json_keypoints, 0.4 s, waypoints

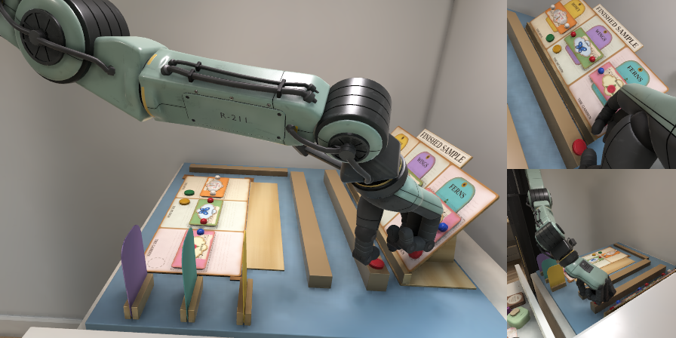R 773 -337 71, 3 1 -100, 98 22 3, 13, tips 23 33 129, 23 79 131, 8 52 89, -13 48 80. Camera 440 -684 378, 30 88 -37, 95 -31 4
{"arm": {"points": [768.9, -338.1, 190.6, 756.6, -340.8, 70.2, 788.9, -333.6, 71.2], "thumb": [22.6, 33.3, 128.6], "index": [23.0, 79.2, 131.1], "middle": [8.0, 52.0, 89.1], "ring": [-13.2, 48.2, 79.6]}}

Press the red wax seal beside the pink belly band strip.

{"arm": {"points": [766.9, -332.5, 167.6, 754.4, -335.1, 47.1, 786.8, -327.9, 48.2], "thumb": [22.6, 32.7, 128.6], "index": [22.8, 78.6, 131.0], "middle": [8.0, 52.1, 88.8], "ring": [-13.2, 48.2, 79.7]}}
